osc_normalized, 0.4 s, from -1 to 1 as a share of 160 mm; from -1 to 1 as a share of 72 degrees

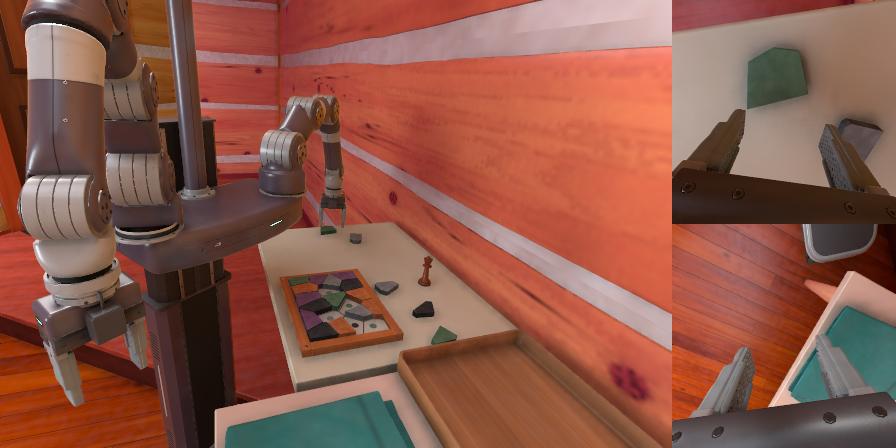R 306 -381 252, -1 0 -100, 1 100 0, 65. L -70 606 56, 1 -1 -100, 81 58 0, 78. Base. Camera 731 -504 614, -53 76 -38, 80 59 5

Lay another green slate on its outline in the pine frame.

[-0.003, 0.000, 0.001, 0.000, 0.000, 0.000, -0.38, -0.169, 0.109, -0.076, 0.000, 0.000, 0.042, -0.66, 0.000, 0.000, 0.000]
